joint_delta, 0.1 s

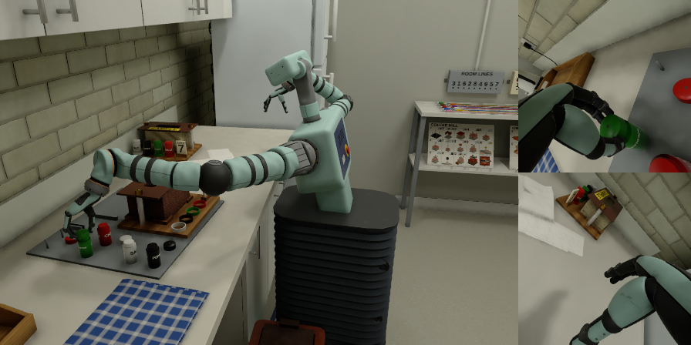R joints -30 83 88 134 137 -111 70, 327 -391 193, 0 0 -100, 100 0 0, 81, tips 13 -10 103, 18 89 104, 3 90 105. L joints 76 86 -53 63 87 -91 87, 592 631 82, -1 3 -100, -48 -88 -2, 28, tips 13 -19 104, 21 -60 105, 5 -60 105. Torso joints 147. Base. Camera -150 1392 640, 28 -88 -38, -95 -30 -1

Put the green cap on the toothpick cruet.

R500500499500500500500500t500500500 L513499505492505484495500t500499500i500500500m500500500 B500500500
